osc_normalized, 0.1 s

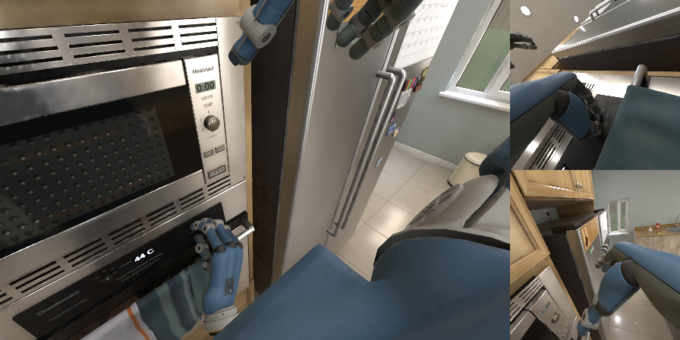R 309 -329 1628, 65 -9 -75, -3 -100 9, 154, tips 26 -17 196, 37 167 199, 7 168 200, -22 168 194. L 513 -215 1077, 100 -1 0, 0 64 -77, 24, tips 25 -48 198, 38 -100 200, 7 -96 199, -22 -94 194. Camera 81 -59 1668, 60 -51 -62, -64 -77 0

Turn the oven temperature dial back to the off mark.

[0.000, 0.000, 0.000, 0.000, 0.000, 0.000, -1.00, 0.000, 0.000, 0.000, 0.000, 0.000, 0.000, 0.000, 0.000, 0.000, 0.000, 0.000, 0.000, -0.001, -0.002, 0.004, -0.263, 0.001, -0.007, 0.88, 0.000, 0.000, 0.000, 0.000, 0.000, 0.000, 0.000, 0.000, 0.000, 0.000, 0.000, 0.000]
